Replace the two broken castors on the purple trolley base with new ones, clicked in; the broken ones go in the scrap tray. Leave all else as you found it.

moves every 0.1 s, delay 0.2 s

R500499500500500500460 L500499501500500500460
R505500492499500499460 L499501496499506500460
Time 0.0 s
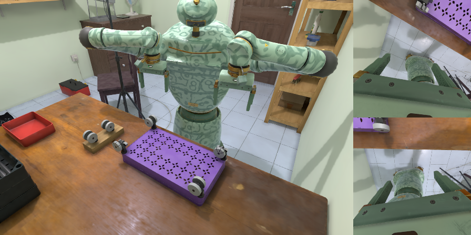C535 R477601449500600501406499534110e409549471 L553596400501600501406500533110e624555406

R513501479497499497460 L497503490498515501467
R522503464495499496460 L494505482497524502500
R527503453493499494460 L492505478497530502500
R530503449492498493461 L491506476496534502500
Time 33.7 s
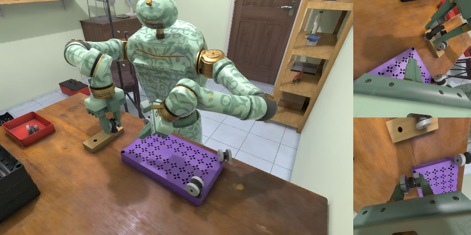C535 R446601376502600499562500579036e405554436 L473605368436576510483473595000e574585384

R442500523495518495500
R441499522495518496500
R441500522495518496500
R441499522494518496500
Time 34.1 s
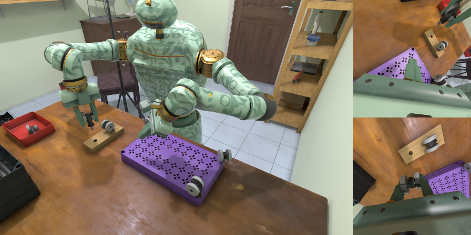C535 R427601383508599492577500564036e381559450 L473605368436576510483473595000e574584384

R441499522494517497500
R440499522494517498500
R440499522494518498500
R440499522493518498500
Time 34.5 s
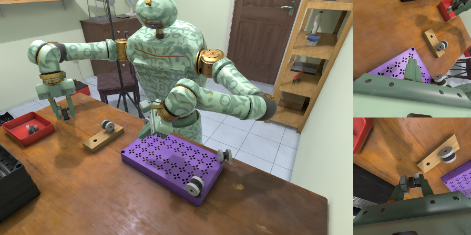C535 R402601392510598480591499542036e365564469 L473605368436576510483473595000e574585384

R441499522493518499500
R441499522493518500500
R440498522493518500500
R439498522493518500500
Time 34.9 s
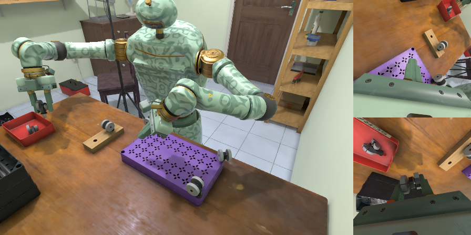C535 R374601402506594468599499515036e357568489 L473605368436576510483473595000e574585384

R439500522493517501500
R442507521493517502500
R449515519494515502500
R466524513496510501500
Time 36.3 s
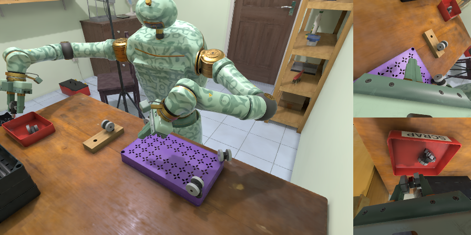C535 R334612417488588454597500474036e355574513 L473605368436576510483473595000e574584384

hold
hold
R498512503
R497525505
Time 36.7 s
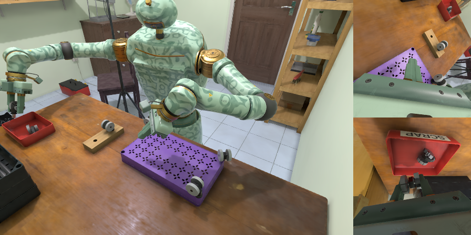C535 R334612417488588454597500474036e355575512 L473605368436576510483473595000e574584384

R498532504
R500531502
R500526501
R500519501
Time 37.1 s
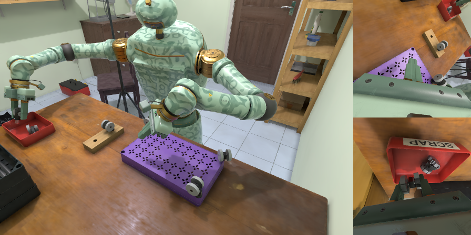C535 R333620418488588454597500474036e356577514 L472605368436576510483473595000e574585384

R500510501
R501504500500500500513
hold
hold
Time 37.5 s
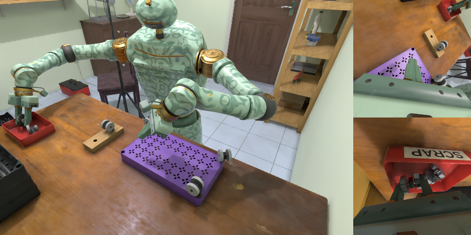C535 R333629418488588454597500474036e356579514 L473605368436576510483473595000e574584384

R500499501
hold
hold
hold
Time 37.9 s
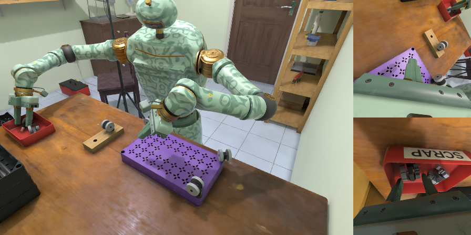C535 R334629418488588454597500474049e356579514 L473605368436576510483473595000e574584384

hold
R500499501
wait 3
R500483501
R500465501 L500499501
R500449501 L496499505500498498500
R500447501 L489500511500494495500
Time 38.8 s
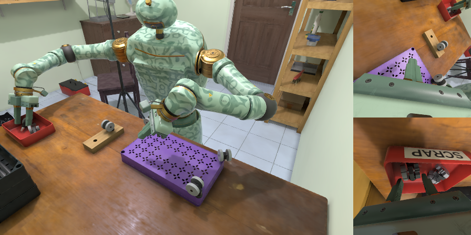C535 R333627418488588454597500474049e356579514 L472605368436576510483473595000e574585384

R500461500 L476502522501487489500
R501480500 L464503532501482483500
L458502537502479480500
L458501539503478479500
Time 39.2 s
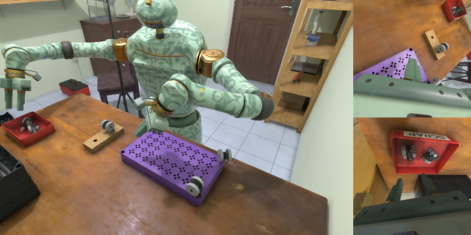C535 R333608418488588454597500474049e355574513 L468606373441581505472474593000e568582381

L459501539504478479500
L459501540504479480540
L460501541506481481540
L462501540507482482540
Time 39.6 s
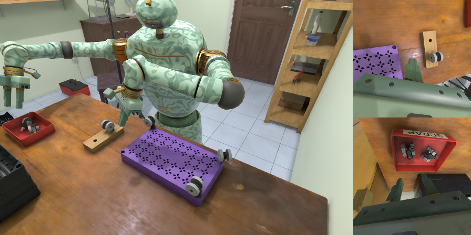C535 R333606418488588454597500474049e355574513 L452607387464593495444483581000e538565377

L468500533506485485529
R500499500 L476499525505490490500
L486499515503495495500
L494499507502498498500
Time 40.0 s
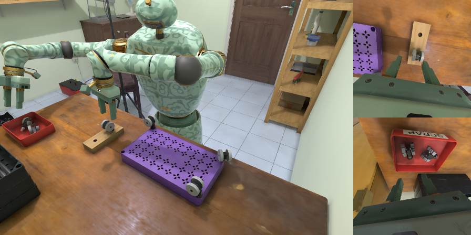C535 R333607418488588454597500474049e355574513 L436607403493600496421497562054e507552387

hold
hold
hold
hold
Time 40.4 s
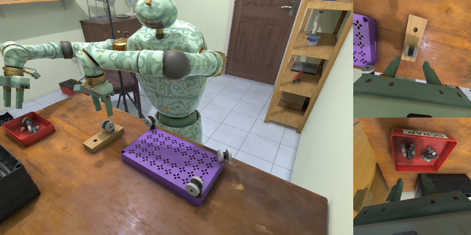C535 R333606418488588454597500474049e355574512 L431607408501600500417501556059e501551392

hold
L501500500
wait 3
L504515500
L506530498499499501500
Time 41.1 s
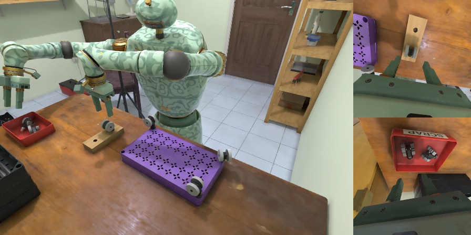C535 R333606418488588454597500474049e355574513 L431607408500600500417500556059e501551391

L505539498
L502537499
L501532501
L501524501
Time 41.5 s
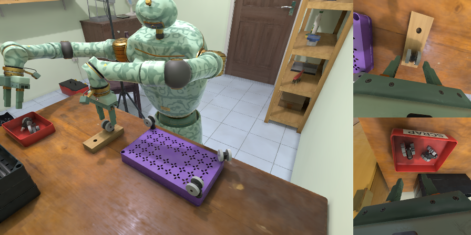C535 R333607418488588454597500474049e355574512 L432619407500600499417500555059e502557389

L501513501
hold
hold
L500499500500500500460
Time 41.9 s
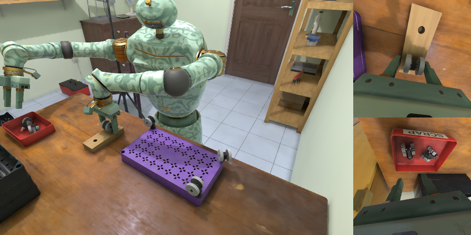C535 R333606418488588454597500474049e355574513 L433628407500600499417500555059e502564388

L500499500500500500460
L500499500500500500460
L500499501500500500464
hold
hold
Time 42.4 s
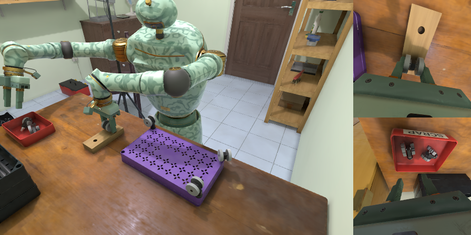C535 R333606418488588454597500474049e355574512 L432628407500600499417500555036e502564388

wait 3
L501488500
L501474500
L501459501
L501450500500502500500
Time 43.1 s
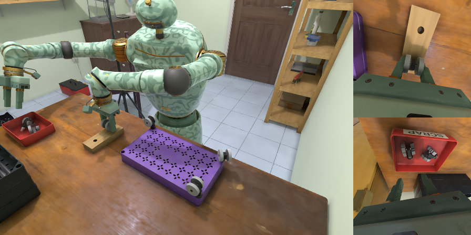C535 R333607418488588454597500474049e355574512 L432625407500600499417500555036e502563388

L505448493500511500500e507476502
L510455485500521499500e511486498
L514473477500531499500
L516489474500536499500
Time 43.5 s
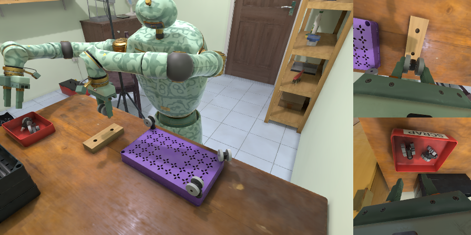C535 R333607418488588454597500474049e355574512 L434605405499600499423500563036e504552389

L517499472500538499500
L517500471500539500500
L518500471499540500500
L518500471499539500500
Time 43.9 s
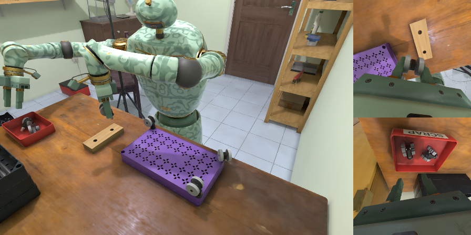C535 R333607418488588454597500474049e355574513 L440601394500600500464500593036e510555385

L517500471499539499500e511521493
L517501472499539499500e511522494
L517510473499538499500e511527494
L515520476499533500500
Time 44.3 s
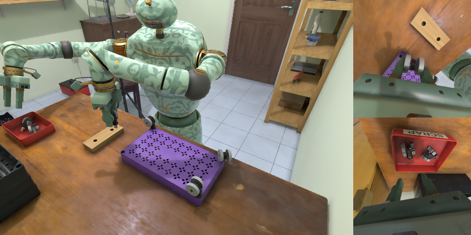C535 R333606418488588454597500474049e355574513 L446601383500600500513500599036e517563381

L509529484500521500500
L504529494500509500500
L501520500
L500509501499501500500
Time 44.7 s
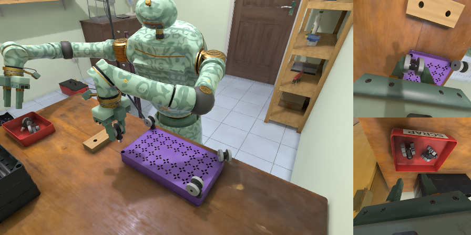C535 R333607418488588454597500474049e355574512 L452609374500600501555500584036e521575379

hold
hold
hold
L501507499501499501500
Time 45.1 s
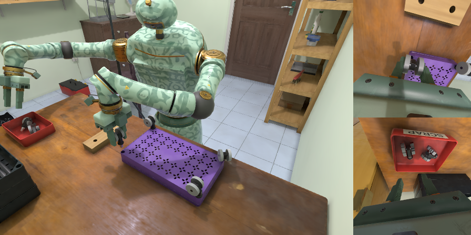C535 R333606418488588454597500474049e355574512 L452614373500600500557500582036e521580379

L501514499501498501500
L501516499
L501513500
L501511500
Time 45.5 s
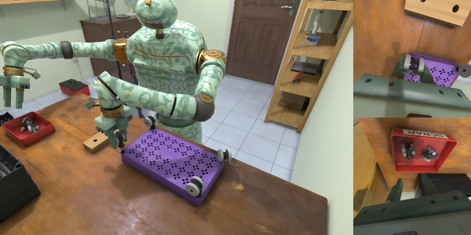C535 R333607418488588454597500474049e355574512 L452618373499600501555500583036e522582379

L500510500
L500507500
hold
hold
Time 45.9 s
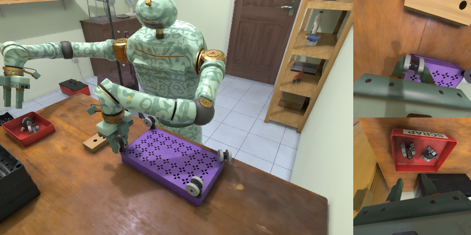C535 R333606418488588454597500474049e355574512 L452623373499600501555500583036e522586380

hold
L500504501e499507502
L500509501
L501512501
L500515500
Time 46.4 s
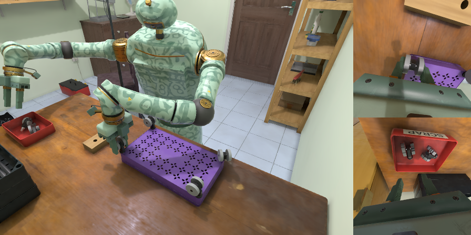C535 R333606418488588454597500474049e355574512 L452624373499600501555500583036e522588380

L500516500
hold
L500509501
L500504501
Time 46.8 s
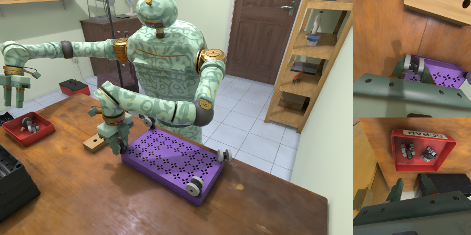C535 R334606419488588454597500474049e355574512 L452625373499600500555500583036e522589381

L500500501
L500497501
L500496501
L501495501
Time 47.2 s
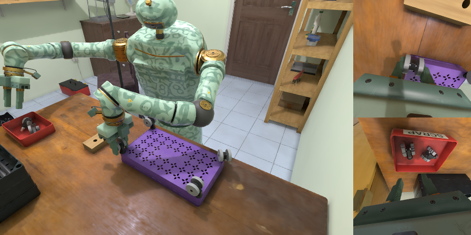C535 R333607418488588454597500474049e355574512 L452625373499600501555500583036e522588380

hold
L501498500
hold
hold
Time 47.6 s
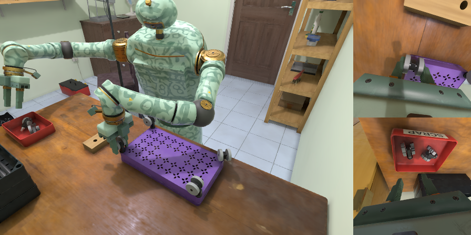C535 R333606418488588454597500474049e355574513 L452624373498600501555500583036e522588380

L501501500
L501504500
L500504501
L500502501500500500524
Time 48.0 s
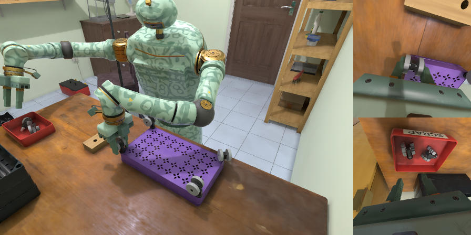C535 R333606418488588454597500474049e355574513 L452624373499600501555500583036e522588380

hold
hold
hold
hold
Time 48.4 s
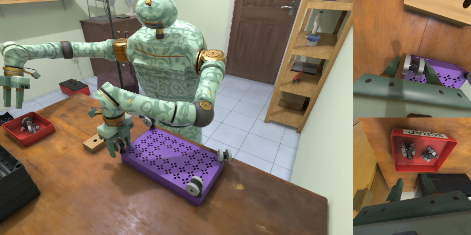C535 R333606418488588454597500474049e355574512 L452625373499600501555500583060e522589380

hold
R500499501500500500511 L501485501
L501470501
L501458501
L502457505e499468497
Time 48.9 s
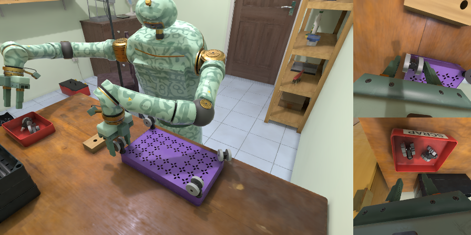C535 R333606418488588454597500474060e355574513 L452621373499600501555500583060e522587380

L509462518
L515469531
L517477533
L514484527501500499500
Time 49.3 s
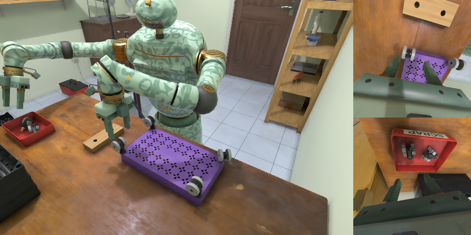C535 R333607418488588454597500474060e355574513 L455605377499600500555500583060e523574378

L508492516
L503497507501500500530
hold
L500500500500500500500
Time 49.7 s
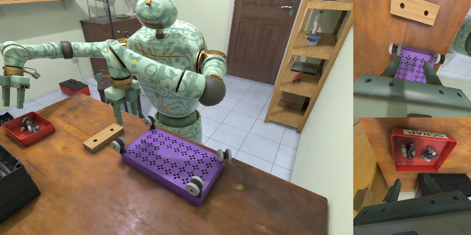C535 R333606418488588454597500474060e355574513 L459600386499600501555500583060e528566378

hold
hold
hold
hold
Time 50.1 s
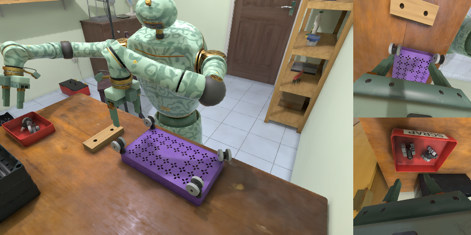C535 R333606418488588454597500474060e355574513 L459600386499600501555500583090e528566378

hold
hold
hold
hold
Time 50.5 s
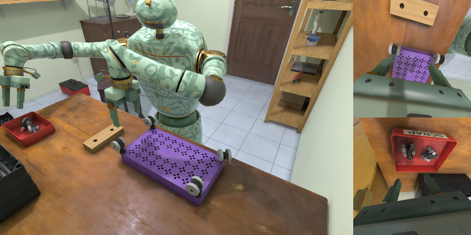C535 R333606418488588454597500474060e355574513 L459600386499600501555500583090e528566378

hold
hold
hold
hold
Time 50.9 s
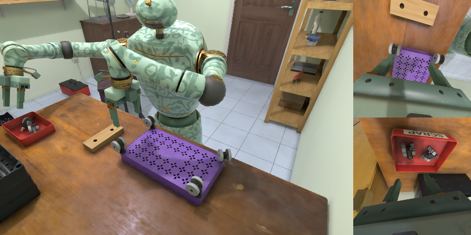C535 R333606418488588454597500474060e355574513 L459600386499600501555500583090e528566378

done
